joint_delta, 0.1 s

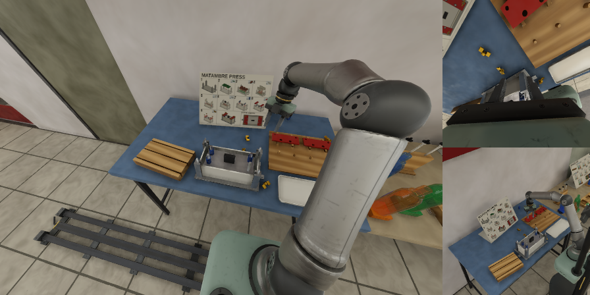R joints 16 31 27 82 -4 82 41, 555 53 999, -22 13 -97, -51 -86 0, 43. Torso joints 441. Base. Head 12 50. Camera 8 167 1449, 63 14 -76, 22 -98 0

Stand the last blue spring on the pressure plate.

R480527474442445460496500 B500500500
